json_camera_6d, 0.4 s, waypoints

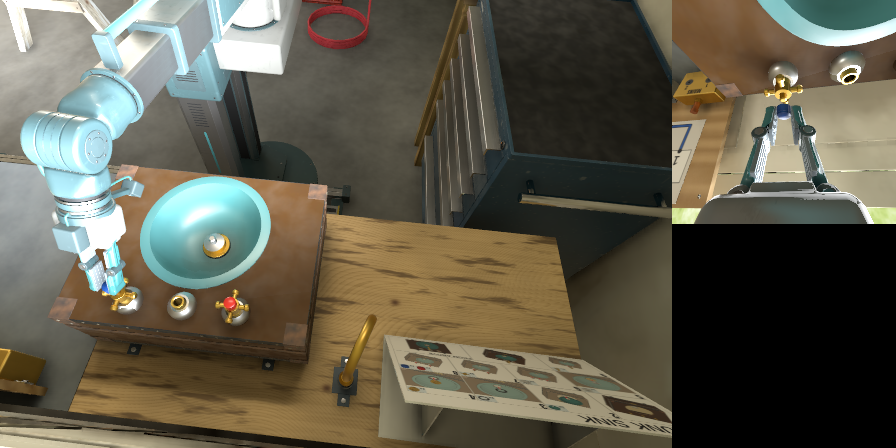R -358 89 590, -13 83 54, 98 20 -8, 18. Camera 823, 3 -49 -87
{"arm": {"position": [-0.358, 0.089, 0.590], "rotation": [0.170, -0.519, 0.838, 0.977, 0.198, -0.075], "gripper": 0.018}}

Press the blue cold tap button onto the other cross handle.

{"arm": {"position": [-0.359, 0.094, 0.597], "rotation": [0.168, -0.544, 0.822, 0.979, 0.193, -0.072], "gripper": 0.000}}
